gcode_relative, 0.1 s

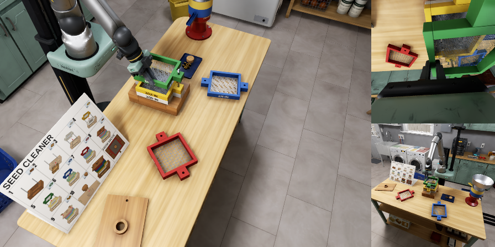R 498 -98 187, 50 2 -87, -4 100 0, 12. Base. Camera 953 -800 1052, -22 53 -82, 91 41 1

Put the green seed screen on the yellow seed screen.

G91 G1 X-0.2 Y0.5 Z-11.3 A0.0 B0.0 C0.0 S0.4
